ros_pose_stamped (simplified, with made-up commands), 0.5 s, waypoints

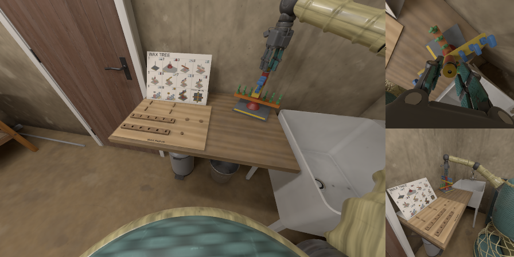R 798 -426 257, 0 0 -100, 10 -100 0, 38. Base. Camera 133 -6 478, 72 -4 -69, -6 -100 0
pose: {position: {x: 0.7983, y: -0.4264, z: 0.2572}, orientation: {x: -0.999, y: -0.049, z: 0.001, w: 0.001}}
gripper: {position: 0.0378}
base: {forward: 0.0000, left: 0.0000, turn_left: 0.000}

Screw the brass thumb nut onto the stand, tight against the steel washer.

pose: {position: {x: 0.7981, y: -0.4263, z: 0.2573}, orientation: {x: -0.999, y: -0.052, z: 0.001, w: 0.002}}
gripper: {position: 0.0020}
base: {forward: 0.0000, left: 0.0001, turn_left: 0.000}
